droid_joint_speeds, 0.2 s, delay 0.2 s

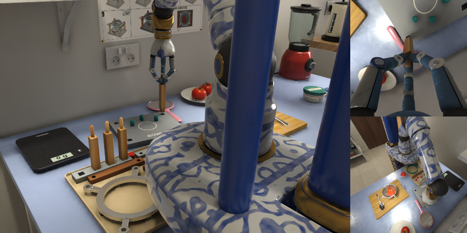R joints 28 49 8 74 -7 57 -36, 583 -220 162, 0 1 -100, 95 30 0, 3, tips 0 -10 146, 9 5 146, -8 4 146. Torso joints 566. Base. Camera -299 485 526, 69 -60 -42, -65 -76 1

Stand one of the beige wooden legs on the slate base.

[-0.02, 0.05, -0.03, -0.03, 0.01, -0.02, 0.08, 0.89, 0.000, 0.000, 0.000, 0.000, 0.000, 0.000, 0.000, 0.000, 0.000, 0.000, 0.000, 0.000, 0.00]
